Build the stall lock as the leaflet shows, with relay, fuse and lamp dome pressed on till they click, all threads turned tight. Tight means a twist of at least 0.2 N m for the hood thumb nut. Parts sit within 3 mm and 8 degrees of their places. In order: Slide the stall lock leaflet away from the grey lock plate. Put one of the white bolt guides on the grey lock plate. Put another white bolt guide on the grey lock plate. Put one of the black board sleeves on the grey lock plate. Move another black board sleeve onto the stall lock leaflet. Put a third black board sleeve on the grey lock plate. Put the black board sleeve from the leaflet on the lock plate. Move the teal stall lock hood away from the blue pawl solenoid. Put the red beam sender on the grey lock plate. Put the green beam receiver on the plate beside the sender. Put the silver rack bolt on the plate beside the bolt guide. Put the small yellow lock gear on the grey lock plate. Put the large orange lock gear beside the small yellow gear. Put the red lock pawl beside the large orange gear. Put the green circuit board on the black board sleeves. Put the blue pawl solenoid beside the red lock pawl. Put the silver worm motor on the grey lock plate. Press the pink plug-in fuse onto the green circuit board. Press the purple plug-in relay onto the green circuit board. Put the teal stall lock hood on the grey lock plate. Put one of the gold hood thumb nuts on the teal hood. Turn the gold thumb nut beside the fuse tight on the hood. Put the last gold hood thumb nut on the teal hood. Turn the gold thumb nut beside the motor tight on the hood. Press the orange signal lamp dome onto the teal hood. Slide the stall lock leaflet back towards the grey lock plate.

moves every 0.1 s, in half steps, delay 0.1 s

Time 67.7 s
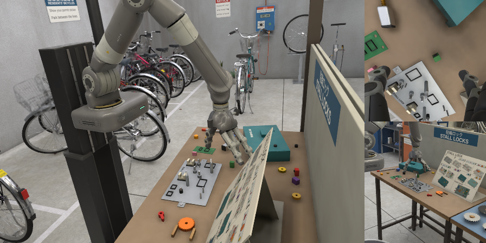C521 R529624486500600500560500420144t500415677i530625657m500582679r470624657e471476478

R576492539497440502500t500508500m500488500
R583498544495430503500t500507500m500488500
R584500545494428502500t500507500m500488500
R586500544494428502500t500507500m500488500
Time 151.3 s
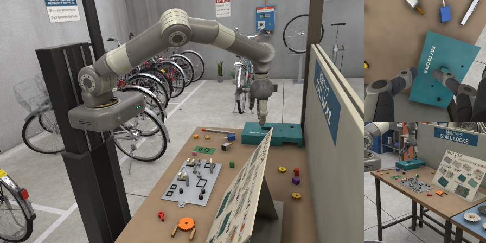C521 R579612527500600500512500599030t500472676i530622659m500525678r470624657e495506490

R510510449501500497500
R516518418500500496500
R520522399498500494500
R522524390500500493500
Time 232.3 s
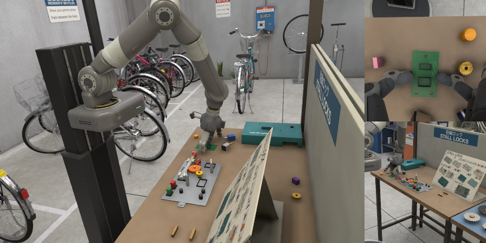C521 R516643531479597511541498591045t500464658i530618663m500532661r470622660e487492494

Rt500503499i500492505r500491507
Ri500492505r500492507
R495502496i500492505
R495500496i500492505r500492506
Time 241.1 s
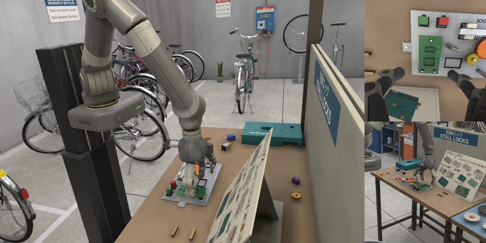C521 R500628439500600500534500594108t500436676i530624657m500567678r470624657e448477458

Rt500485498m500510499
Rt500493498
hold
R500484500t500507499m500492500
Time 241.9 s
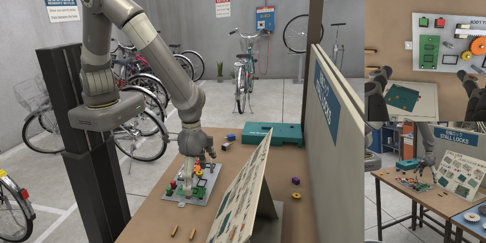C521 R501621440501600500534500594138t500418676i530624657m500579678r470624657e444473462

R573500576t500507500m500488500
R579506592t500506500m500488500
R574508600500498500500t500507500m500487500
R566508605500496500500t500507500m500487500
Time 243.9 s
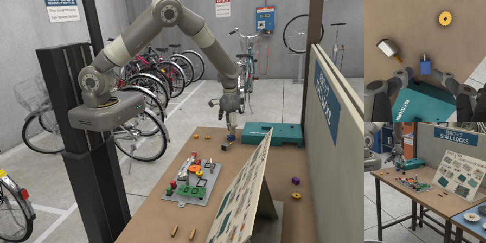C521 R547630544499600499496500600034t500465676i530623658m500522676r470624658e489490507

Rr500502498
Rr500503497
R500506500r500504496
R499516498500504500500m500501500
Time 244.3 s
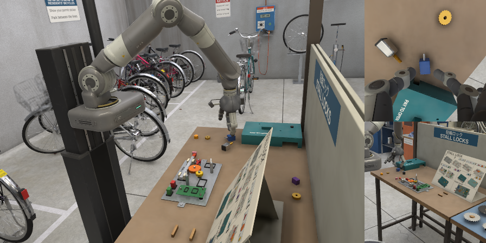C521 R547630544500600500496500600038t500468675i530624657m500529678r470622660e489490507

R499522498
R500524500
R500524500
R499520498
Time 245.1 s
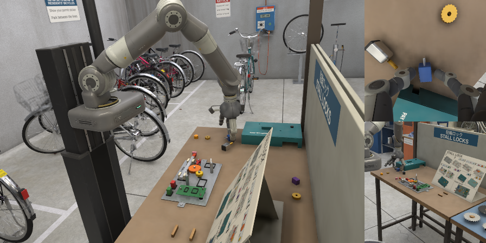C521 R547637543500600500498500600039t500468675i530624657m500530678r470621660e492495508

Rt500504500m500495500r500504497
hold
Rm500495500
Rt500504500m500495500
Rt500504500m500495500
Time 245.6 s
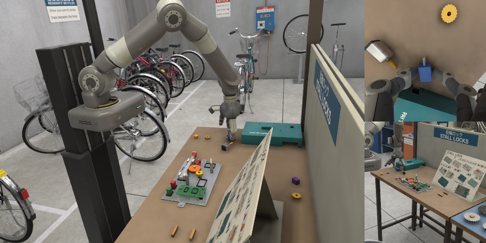C521 R547637543500600500498500600030t500472675i530624657m500525678r470624657e492494508

Rm500495500
Rt500504501m500495500
Rt500501500m500497499
Rt500504499i500496503m500493497r500496503
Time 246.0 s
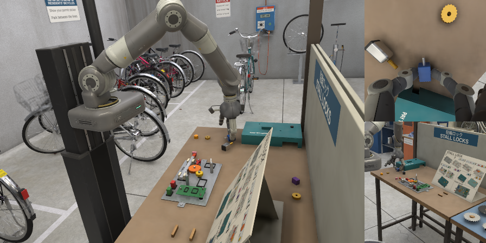C521 R547637543500600500498500600024t500474676i530624657m500521679r470625657e492494508

Rt500507497i500493506m500488495r500493506
Ri500492506m500487495r500493506
Rt500509497i500492506m500487495r500492506
R500486500i500492506r500492506
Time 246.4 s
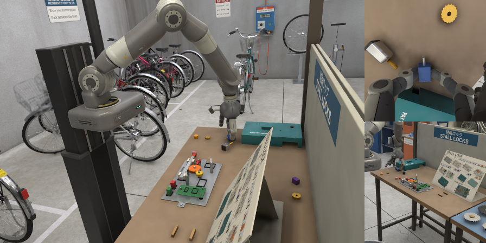C521 R547637543500600500498500600022t500475675i530617663m500520678r470618662e492494508

R500462500i500492505r500492506
R493446490500504500500i500492505m500487496r500492505
R482442469498508501500i500492505r500492505
R469456444497514502500i500492505r500492505
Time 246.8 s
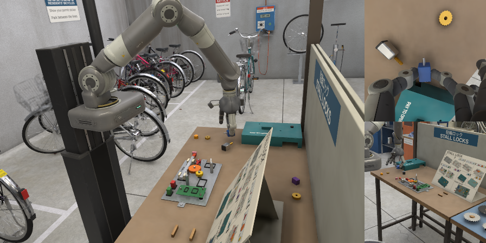C521 R546629542500600500500500600022t500476675i530608669m500520678r470608669e488490507

R455480420495522503500i500492504r500492505
R445496404493526504500i500491504r500493504
R444500398494526506500i500493504r500496502
R443500401494526506500
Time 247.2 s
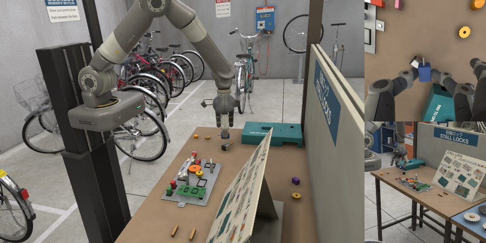C521 R536625524498600496516504599022t500476675i530598674m500520678r470600675e480481501

R445500400494526506500r500498500
R443498401494526506500
R443498401494526506500i500499500r500497501
R449506409494524506500
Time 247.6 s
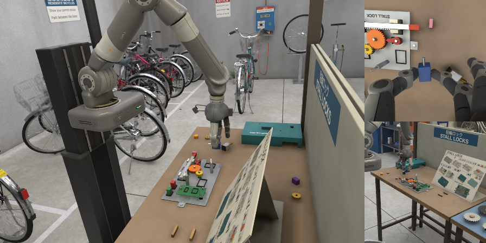C521 R524624501493600493535509593022t500476675i530595676m500520678r470597675e473476494

R458518425497520507500
R473530451498512504500
R488540477
R498536497498502501500
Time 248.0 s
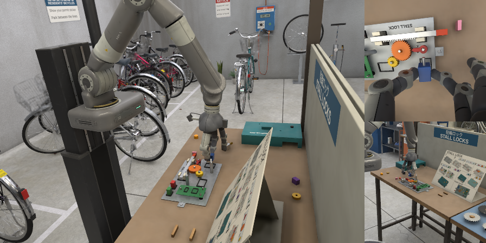C521 R516629487489599493546512588021t500476675i530594676m500520678r470595676e471476488

R501516502
hold
hold
hold
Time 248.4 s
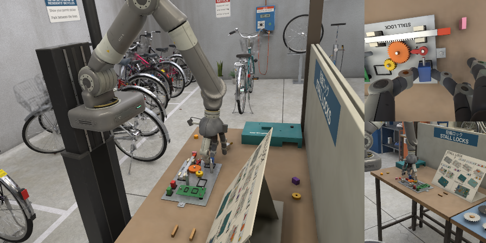C521 R516633487488599492547512587021t500476675i530594676m500520678r470595676e474479488

R501502502500496500500
R501504502500494500500
R500504500
R502504499
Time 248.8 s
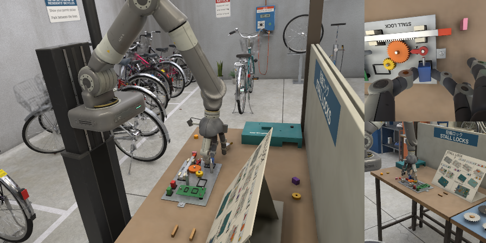C521 R516633487488599492544512589021t500476675i530594676m500520678r470595676e474479488

R503504501
R504502502
R504502502
R501502502501500497500
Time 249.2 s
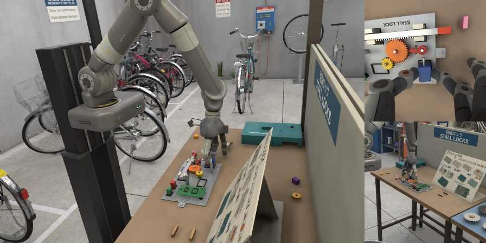C521 R517634487488599492545512589021t500476675i530594676m500520678r470595676e475480488

R497504499505500492500
R495502496507498488500
R495502496508498487500
R496504498507500488500
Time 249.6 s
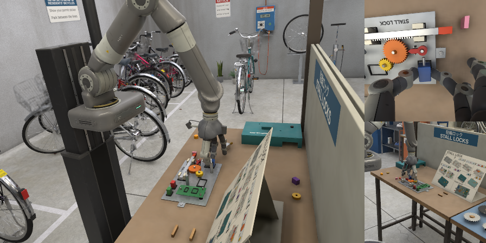C521 R516635487494600495544507589021t500476675i530594676m500520678r470595676e474479486

R496502498506500491500
R496500498504500495500
hold
hold
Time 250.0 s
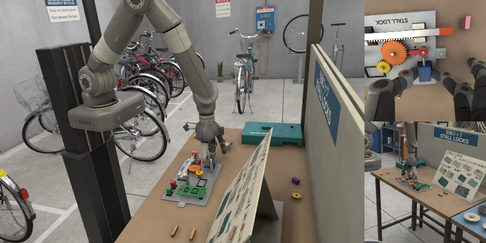C521 R516636487500600499545501589021t500476675i530594676m500520678r470595676e471478483

hold
Rt500504499m500493498
Rt500501500m500499500
Rt500498500m500501500
Rt500497500m500503500
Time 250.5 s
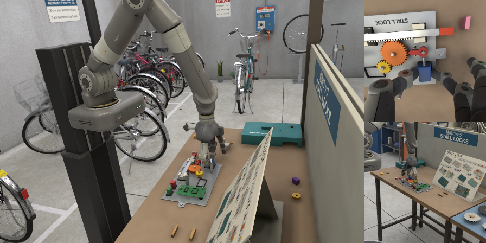C521 R516636487500600499545501589023t500475676i530594676m500521678r470595676e471478482

Rt500496500m500504500
Rt500494500i500509496m500507500r500508496
Rt500496500i500517491r500518490
Rt500498500i500517491r500520488
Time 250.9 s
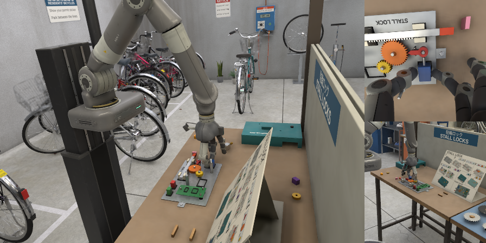C521 R516636487500600499545501589031t500471676i530596676m500525679r470597675e471478482

Ri500516489r500518488
Ri500514490r500513490
Ri500511491r500509493
Ri500508494
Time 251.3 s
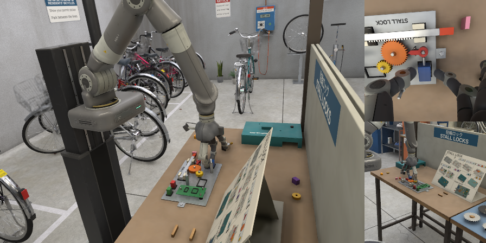C521 R516636487500600499545501589037t500469676i530617664m500529679r470619662e471478482

R500494500r500503498
R500488500i500502498
R500474500
R501460502500502500500r500501499
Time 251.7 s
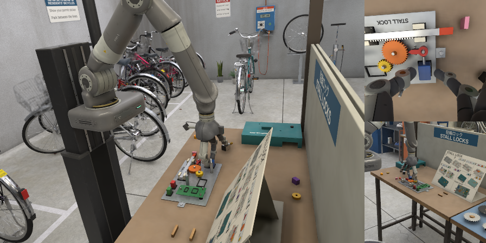C521 R516634487500600499545501589037t500469676i530624658m500529679r470624658e470478483

R510458515499522498500
R524472537498556497500
R536486555498580497500
R539496560497588495500
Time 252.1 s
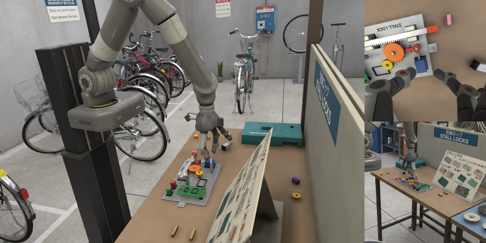C521 R518627490501600498562501578037t500469676i530624657m500529679r470623659e467473488

R539498560495590496500e529506574
R539498560493592497500
R540500562494592499500
R543500563494592499500
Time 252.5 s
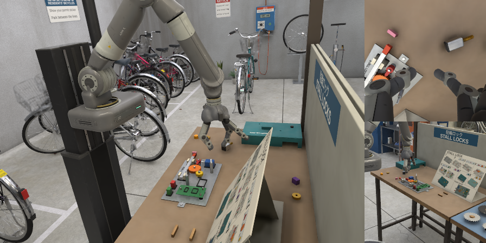C521 R527626503501600494598500520037t500469676i530624657m500529679r470623659e473474505

R541502559493590500500
R538502554494584502500
R529506545496566500500
R517516527497542499500
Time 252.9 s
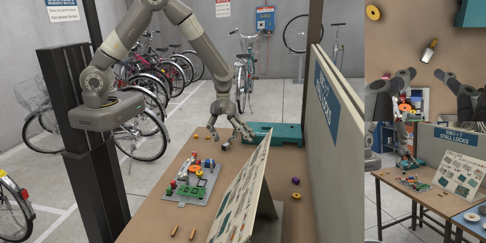C521 R535626517495599490589500454037t500469676i530624657m500529679r470623659e479479521

R508518512500522500500
R502510503
R502502499
hold
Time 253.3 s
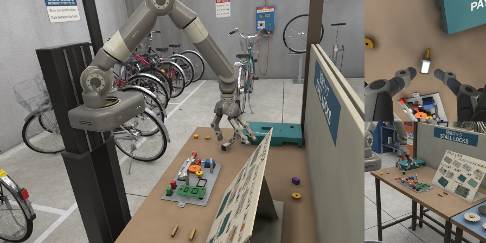C521 R538629521492599491577500436037t500469676i530624657m500529679r470623659e482483525

R500500500
R500504500
R500514500
R500524500
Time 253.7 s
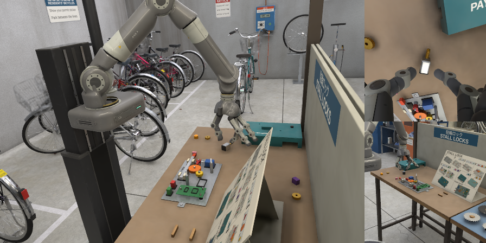C521 R538629521492599491577500436037t500469676i530624657m500529679r470623659e482483525

R502526499
R502524499
R499522498
R497516499
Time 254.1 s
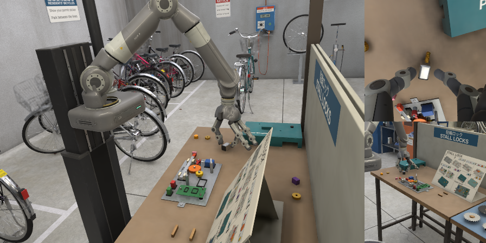C521 R538635521492599491577500436037t500469676i530624657m500529679r470623659e485486525

R498508501
R500502500
hold
hold
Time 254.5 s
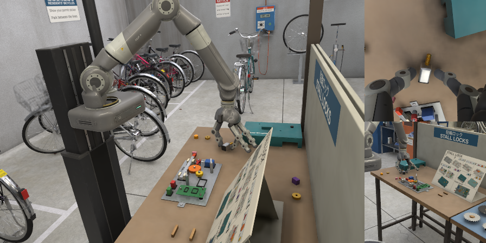C521 R538637521492599491577500436037t500469676i530624657m500529679r470623659e486488525

Rt500505500m500494499
hold
Rt500505500m500494500
Rt500505500m500495500
Rt500505500m500495500
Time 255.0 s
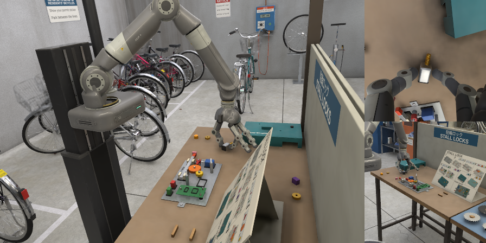C521 R538637521492599491577500436028t500473676i530624657m500524678r470623659e486488525

Rt500505500m500495500
Rt500501500m500499500
Rt500504498i500498502m500492497r500500499
Rt500509496i500493506m500484493r500497503
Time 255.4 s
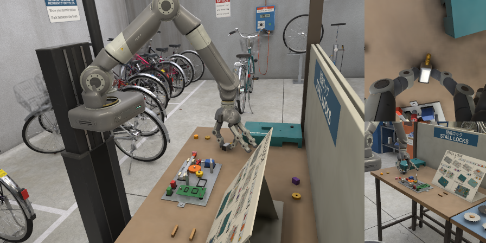C521 R538637521492599491577500436022t500476676i530624657m500521679r470623659e486488525

Rt500513495m500479491r500493506
Ri500492506r500492506
Ri500492506r500491506
R497488495498504501500i500492506r500493505
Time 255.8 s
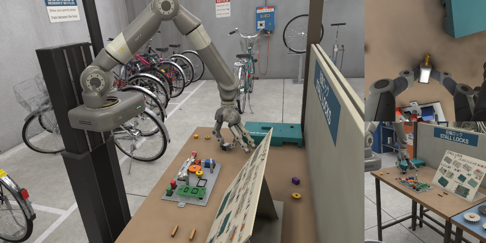C521 R538637521492599491577500436019t500477675i530618663m500519677r470617664e486488525

R493468485496514500500i500492505r500492505
R491458460496514498500i500492505r500492505
R487468425497502495500i500492505m500481493
R491480394498480494500i500492505r500494503
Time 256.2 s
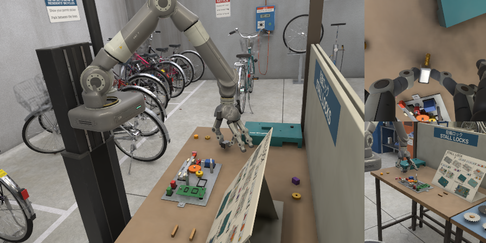C521 R537632517492599489573498431019t500477675i530608669m500519677r470606671e483484525

R497484385502452496500i500492505r500495502
R503486384504432500500
R505500382505426504500t500513496r500495502
R498508380505428511500i500499500r500495502
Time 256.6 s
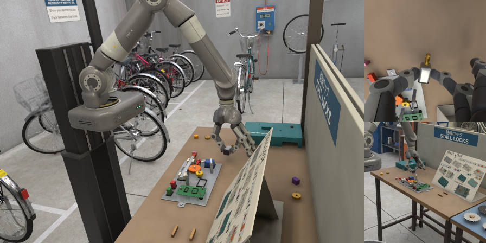C521 R536628492499599489590496457019t500477675i530599675m500519678r470599674e479479509

R485506381506434513500
R463498391510448512500
R429498412512474511500i500498501
R407502437511502510500
